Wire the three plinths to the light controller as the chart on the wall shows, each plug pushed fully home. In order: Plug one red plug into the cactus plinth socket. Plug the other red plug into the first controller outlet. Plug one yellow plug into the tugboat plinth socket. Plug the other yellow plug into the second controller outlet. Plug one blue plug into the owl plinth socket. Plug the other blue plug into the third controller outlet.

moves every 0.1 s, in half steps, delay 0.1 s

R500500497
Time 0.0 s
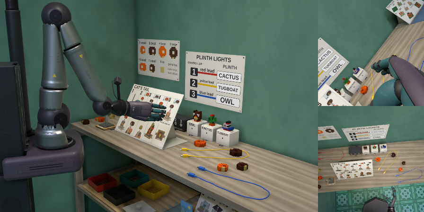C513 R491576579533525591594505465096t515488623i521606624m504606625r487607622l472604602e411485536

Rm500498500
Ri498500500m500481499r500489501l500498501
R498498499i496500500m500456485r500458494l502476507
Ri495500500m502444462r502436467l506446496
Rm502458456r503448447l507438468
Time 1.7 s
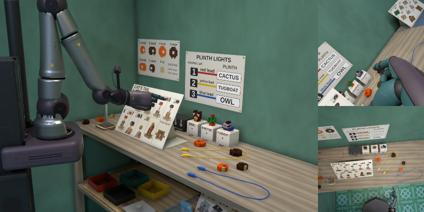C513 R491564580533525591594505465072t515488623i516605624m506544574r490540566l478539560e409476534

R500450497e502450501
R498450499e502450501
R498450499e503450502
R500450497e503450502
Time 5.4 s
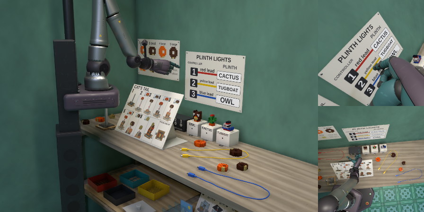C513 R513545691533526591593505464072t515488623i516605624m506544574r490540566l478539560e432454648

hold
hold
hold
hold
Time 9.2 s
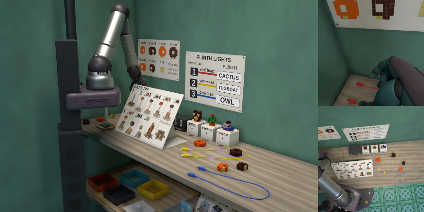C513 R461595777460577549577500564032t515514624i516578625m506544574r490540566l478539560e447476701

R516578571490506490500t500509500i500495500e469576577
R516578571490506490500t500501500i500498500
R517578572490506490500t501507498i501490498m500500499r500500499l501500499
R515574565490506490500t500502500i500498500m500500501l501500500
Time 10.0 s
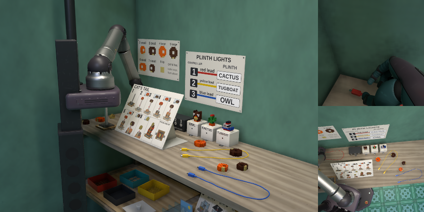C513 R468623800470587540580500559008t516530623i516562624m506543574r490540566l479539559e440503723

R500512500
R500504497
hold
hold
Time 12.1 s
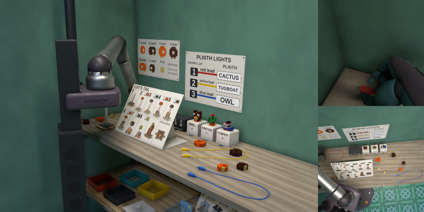C513 R465637807470587540579499562012t515528624i515566625m506543575r490540566l478539560e439518729

R498506499
R498504499e495510504
R498504499e495510504
R500506497e498510503
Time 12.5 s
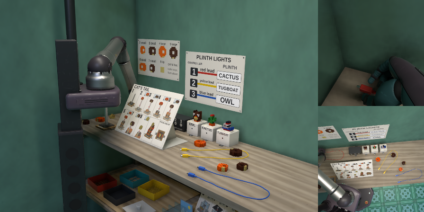C513 R465638807469587540579499562012t515528624i515566625m506543575r490540566l478539560e439519729

R500506497e500510503
R500506497e500510503
R500504497e499506502
R498504496e499506502
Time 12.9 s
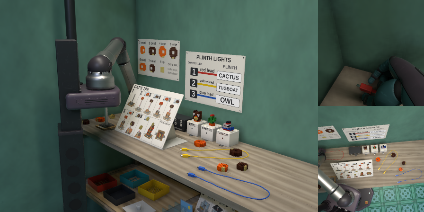C513 R465640807469587540579499562012t515528624i515566625m506543575r490540566l478539560e439520730

R498506496e499508502
R498498499t500499500e500502500
hold
R498498499
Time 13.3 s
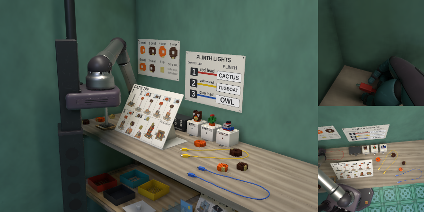C513 R465640807469587540579499562012t516528624i515566625m506543575r490540566l478539560e439520730

Rt499499500
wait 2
Rt499502500i500497500
R500498497500498500500t499504500i500496500
Ri500496500
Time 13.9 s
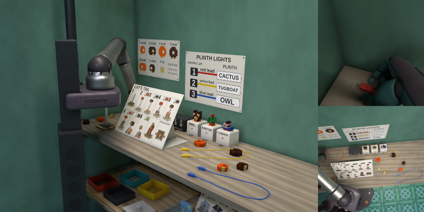C513 R465640807469587540579499562012t515528624i515566625m506543575r490540566l478539560e439520730

Rt500504500i500496500
Rt499504500i500496500
Ri500495500
Rt499504500i500495500
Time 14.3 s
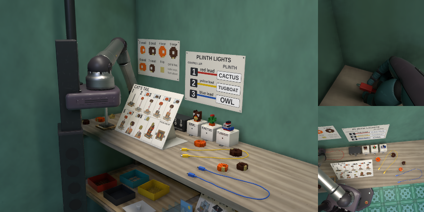C513 R465640807469587539578500562005t516532624i516561625m506543574r490540566l478539560e440520730

Rt500504500i501495500
R498498499t500507498i501493498m500500499l501500499
Rt501517494i503485493m500500497r500501498l501500497
R498498499t502522491i504480490r500500497
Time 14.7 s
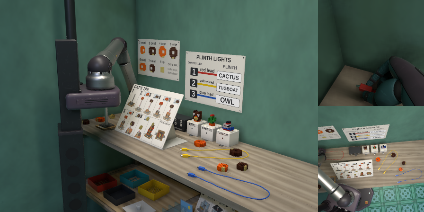C513 R465640807469587539578500562002t515533625i516558626m506543574r490540566l478539560e440520730

Rt501516494i502486494m500500497r500500497
Rt501509497i500490497m500500497r500500497l501501497
Rt503509497i497490496m500500497r500500497
Rm500500497
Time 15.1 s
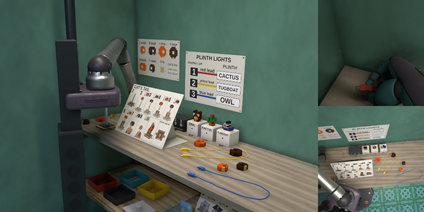C513 R465640807469587539578500562000t514535624i517558625m506543571r490540562l479539556e440520730

Rm500500497r500500497l500500498
hold
Rm500500497r500501497l500500498
hold
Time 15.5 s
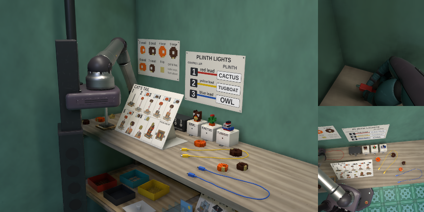C513 R465640807469587539578500562001t516534624i516557625m506544567r490540559l479540553e440520730

Rm500500497l500501498
hold
R498496499m500501498r500501499
hold
hold
Rr499501499l500501500
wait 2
R501486496
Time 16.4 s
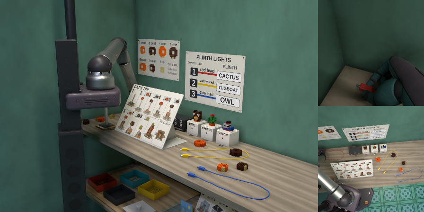C513 R465640808469587539578500562002t516534624i516557625m506545563r490542556l478542551e440520730

R503472490499502502500
R512460469495504506500
R523456445491506513500
R535454417488508521500
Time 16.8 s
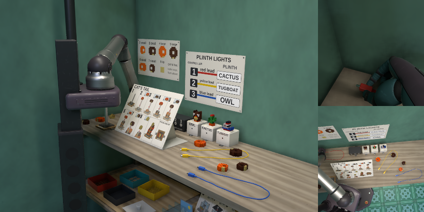C513 R466635805468587538579502561002t516534624i516557625m506545563r490542556l478542551e441515728

R542452397485510524500t502512496i502489496r500501500
R547452388484512525500t502514495i502487495
R549454385484512525500t503517494i503484494
R550456383486514527500t502519493i503482492
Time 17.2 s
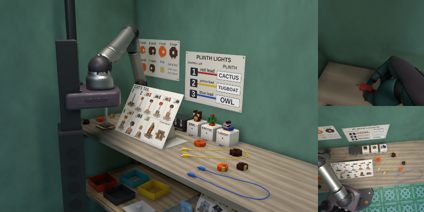C513 R473627787458584534582519554002t516535624i516557625m506545563r490543556l478542551e458502717

R554458384487514525500t503521492i504479491
R556458385489516522500t503523491i504477490
R559460387492516519500
R561462389493518517500
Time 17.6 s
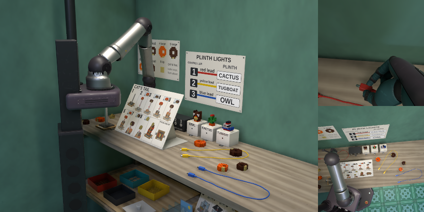C513 R483619766450580532583535544001t516535624i517557625m506545563r490543556l478542551e478492697

R565462389494518515500
R569462392495520514500
R570464390495520511500
R570466393496520509500
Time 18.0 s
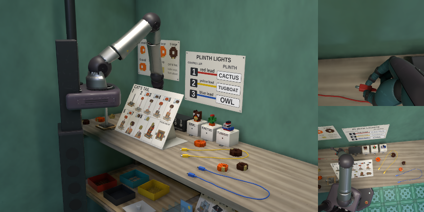C513 R495612747447577536584543532001t515535624i519557625m506545563r490543556l478542551e489487674

R572466394497520508500t504516494i500484493r500500499e524490372
R573466395498522506500t504510497i499491496l500500499e514492375
R576466395499524504500
R575468396499524504500t503510497
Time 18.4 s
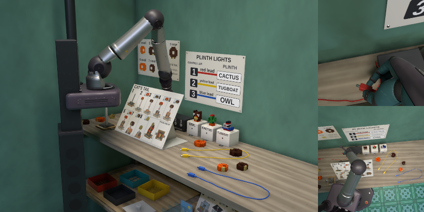C513 R508606728449575541586548520002t517534624i516557625m506545563r490543556l478542551e493485652

R575470396498524503500
R575472396498524503500
R575474394498526503500
R573480392499528504500
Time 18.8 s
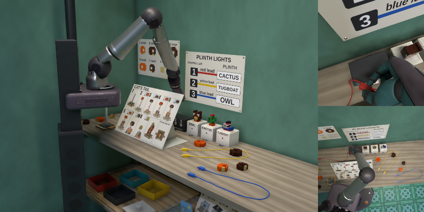C513 R522601710454575548587550506002t518534624i516557625m506545563r490543555l478542550e491483633

R570486390499530504500
R567494388500534507500t500510497l501500501e482512430
R562502384500538510500
R553514385502540511500
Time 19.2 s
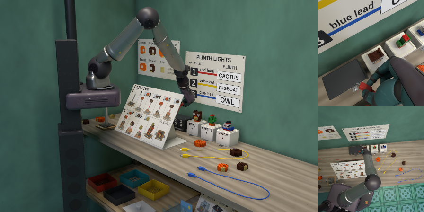C513 R535599690461573556584553489002t518534624i516557625m506545563r490543555l478542551e487484620

R544524388501540513500
R531538399502542514500
R521548406504542515500
R509558415507542515500
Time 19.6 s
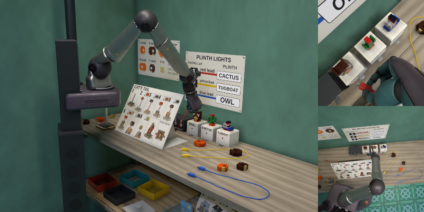C513 R543604671471569566574560469002t517534624i516557625m506545563r490543556l478542551e485487610

R503564418507542515500
R498570424507542515500
R497574429508540516500t499510497
R506580437509540514500e516566457
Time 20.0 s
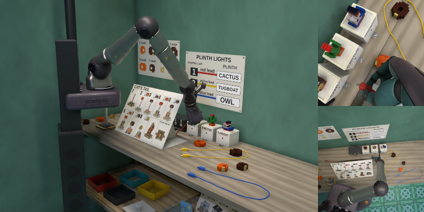C513 R544616656483564575557568455002t517534624i516557625m506545563r490543556l478542551e487494604

R512584449509538511500
R526572482507526507500
R537552514t500511496i502489496
R537526531t500514495i502486495
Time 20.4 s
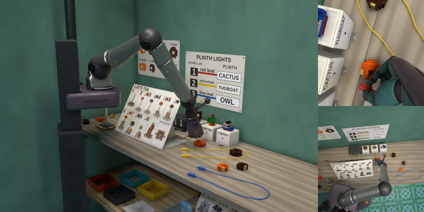C513 R548630649495559581543574449002t516534624i516557625m506545563r490543556l478542551e490506597

R529510531t500510497i502490497
hold
R505498506
hold
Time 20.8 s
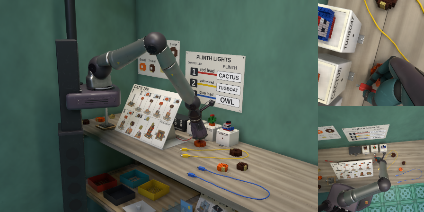C513 R553632654495559581542575448002t516535624i516558625m506545563r490543556l478542551e495510601

hold
hold
hold
R498500503
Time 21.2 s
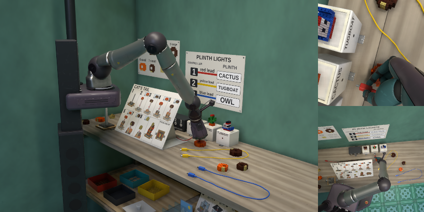C513 R553632654495559581542574448002t516534624i517558625m506545563r490543556l478542551e495510602

hold
hold
hold
hold
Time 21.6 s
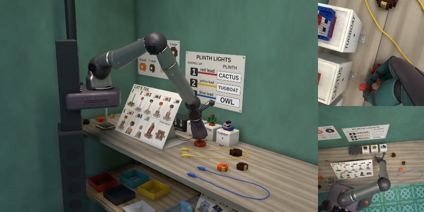C513 R553632654495559581542574448002t516534624i517558625m506545563r490543556l478542551e496510602

hold
hold
R498498499
R502498501
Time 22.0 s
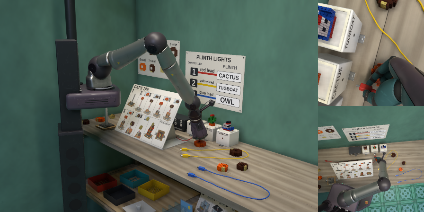C513 R553632654495559581542574448002t516534624i517558625m506545563r490543556l478542551e496510602

R510498507500498500500
R515498513500494500500
R521498515500494500500
R520498517499494502500
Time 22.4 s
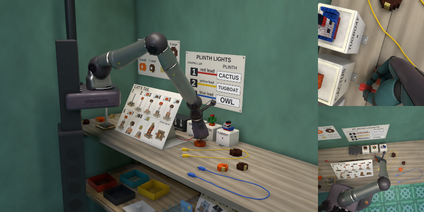C513 R555632656493559581543574449002t516534624i517558625m506545563r490543556l478542551e496511603

R518498516
R512498511498498499500
R506498505
hold
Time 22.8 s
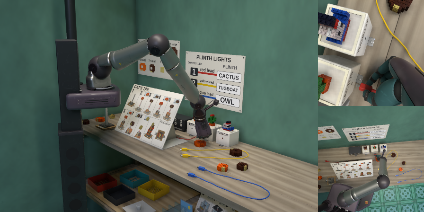C513 R558632658491559580544574450002t516534624i517558625m506545563r490543556l478542551e498512605

hold
R497498500
hold
R499498502t502508498
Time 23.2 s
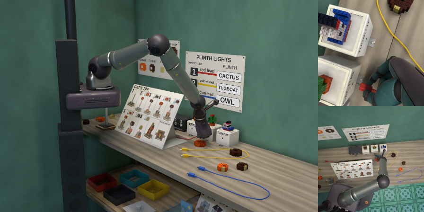C513 R559632658492559580544574450002t516534624i517558625m506545563r490543556l478542551e499512606

R502498504498498503500i501491497
R504498505498496503500t502507498i501492497
R507498507t501507498
R505498506t500507498
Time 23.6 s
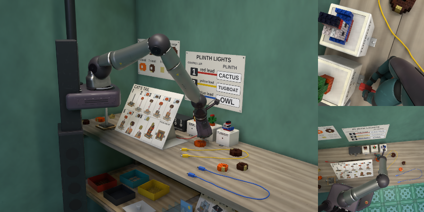C513 R559632659490560579544574449002t517534624i516557625m506545563r490543556l478542551e499512607

R506498509i501493498
R504498508
R505498506
Rt500506498r500500501
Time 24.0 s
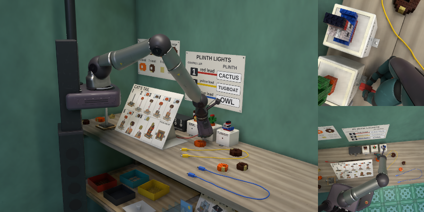C513 R560632660489560579544574450002t516534624i516558625m506545563r490543556l478542551e500512608

R502498504t501508498i501491497
Rt501510497i501489496
Rt502511497i502488496r500500499
Rt502513496i503486495
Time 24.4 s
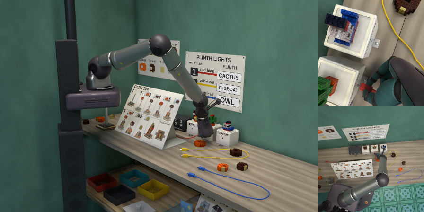C513 R561632660489560579544574450002t516534624i516558625m506545563r490543557l478542551e500513609

Rt502514495i503485494
Rt503522491i504477489r500500501
R501496506501502498500t504534483i506465480m500500501
R500496507t505537481i508464478
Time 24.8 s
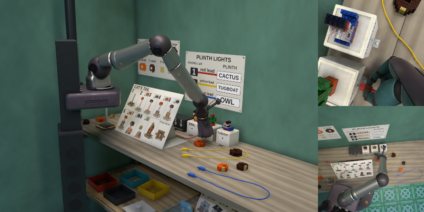C513 R561632660489560579544574449001t516535624i516557625m506545563r490543556l478542551e500513609

R501496508500504500500t505537480i508463477m500501500r500500499
R501496508m500500499
R501496508
R501494508499504502500t505536481
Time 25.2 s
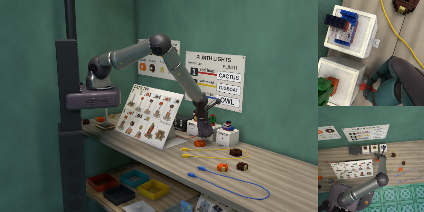C513 R561632661491560579543574449000t516536623i516557625m506545563r490543556l478542551e501512609

R502492511498506503500
R504492515495508506500
R504492518494510505500
R508492520494510505500
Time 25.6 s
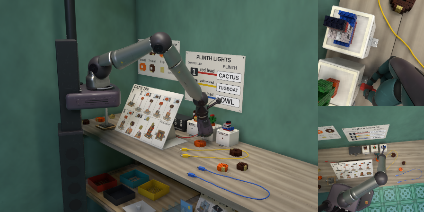C513 R561631661492562578538574445000t515537623i516558625m506545563r490543556l478542551e501510612

R509490521494508505500
R511490523496506505500
R511492523t508533482
R511494523501502498500t507534481
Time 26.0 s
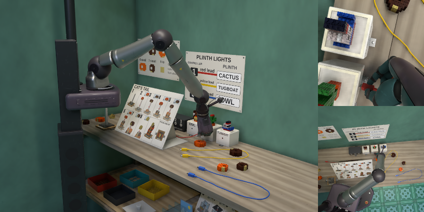C513 R562630662493565576532573440000t513539623i516560625m506545563r490543556l478542551e503508619

hold
hold
hold
hold
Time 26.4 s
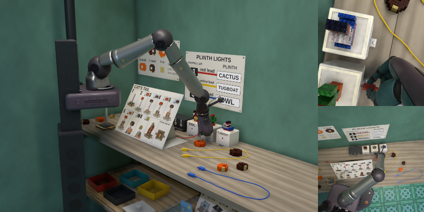C513 R562630662494565576532573440000t510541622i515561626m506545563r490543556l478542551e503507620

hold
hold
hold
R501496516505504496500
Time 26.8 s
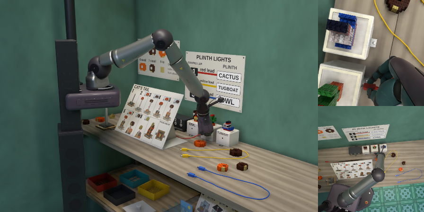C513 R562630662494565576532573440000t510542621i515562626m506545562r490543556l478542551e503507620

R499498512507508493500
R494502508509510491500
R491504506509510491500
R491502506507508493500
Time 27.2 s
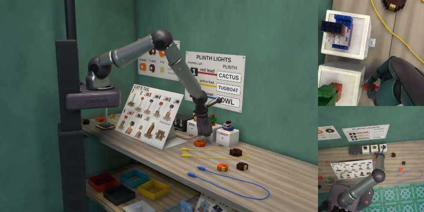C513 R562631662499563578531574440000t510542621i516562626m506545562r490543556l478542551e502507619

R491500506
hold
R496498505
R501496508
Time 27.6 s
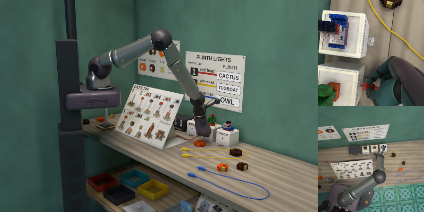C513 R561631662503561579531575441000t511541621i516562626m506545562r490543556l478542551e502507616

R503496512501498498500
R507494517
R510492520
R509492521
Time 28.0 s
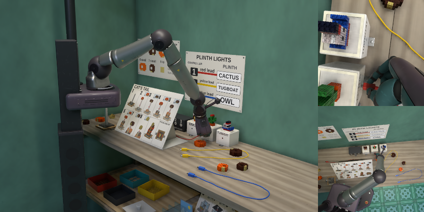C513 R562631662503561579531575441000t510542621i516562626m506545562r490543556l478542551e502507617

R511494523502500497500
R510494524t510530484
R510494524
hold
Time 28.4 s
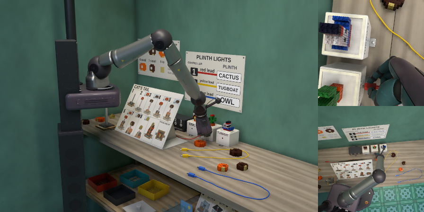C513 R563631663503561579531575441000t508544620i515563626m506545562r490543556l478542551e502507618

hold
hold
hold
R503494517t506514494i504475491
R496494512t500499500i500499500
